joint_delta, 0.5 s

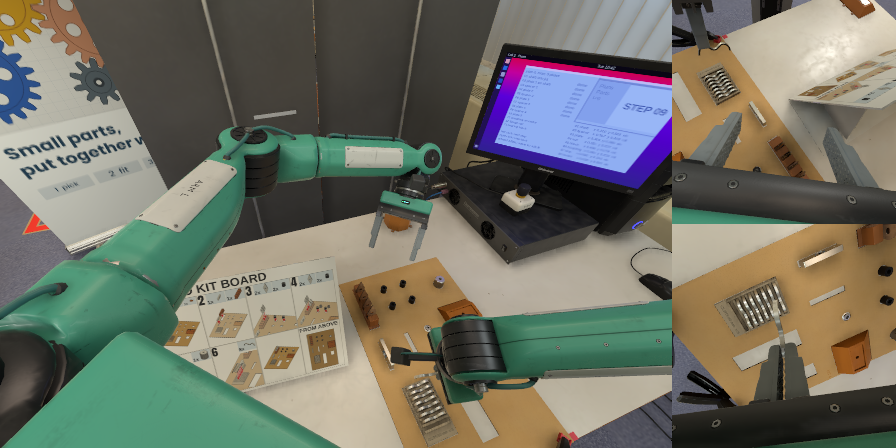R joints 90 23 -119 128 -122 72 -8, 403 -65 967, 22 0 -98, 83 52 19, 4. L joints 85 17 -100 64 124 -108 49, 578 98 1067, -70 -1 -71, 0 100 0, 83. Torso joints 771. Base. Camera 132 33 1566, 65 30 -70, 42 -91 0

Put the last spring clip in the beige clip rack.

R425564424427520378268496 L497498498495497501496500 B500500500
